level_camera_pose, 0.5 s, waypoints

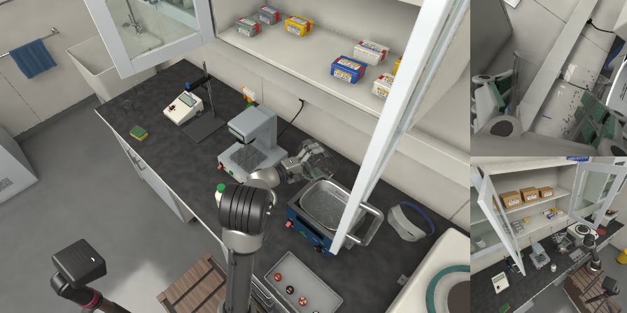R 231 898 692, 94 -1 33, 9 97 -23, 106. Camera 1219, -8 77 63, 100 10 0
R558724423594499533509597477106

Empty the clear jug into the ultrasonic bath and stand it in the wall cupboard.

R545702428592499538524581446094
